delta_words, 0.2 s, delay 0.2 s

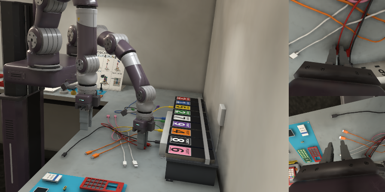R -182 384 954, 0 100 0, 15 0 99, 25. L 29 510 1082, 0 100 -1, 48 0 87, 12. Base. Camera 523, 2 26 96, 100 -8 0

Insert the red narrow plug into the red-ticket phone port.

R right 0 L left 1 up 33 near 1 ccw 3 close 12 B500500500
